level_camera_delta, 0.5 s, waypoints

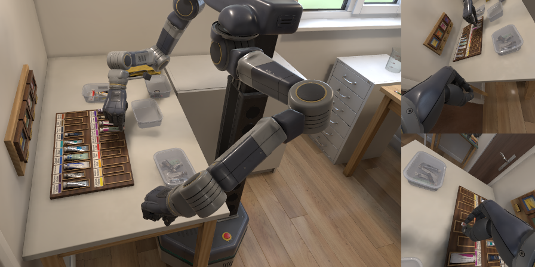R -229 715 899, 0 100 0, 0 0 -100, 0, tips 15 36 124, 16 59 126, 7 45 64, -10 41 57, -22 41 51. L -30 651 461, 0 100 0, 74 0 -67, 0, tips 14 -39 125, 18 -50 125, 7 -43 73, -10 -41 65, -21 -39 59. Base. Camera 804, 6 63 78, 100 -9 0

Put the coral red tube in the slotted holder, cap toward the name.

R455492471499573496499t501510498i501491497m500500500r500502499l500500500 L500500500500500500501t500495499i499499500m500500500r500500500l500500500 B500500500
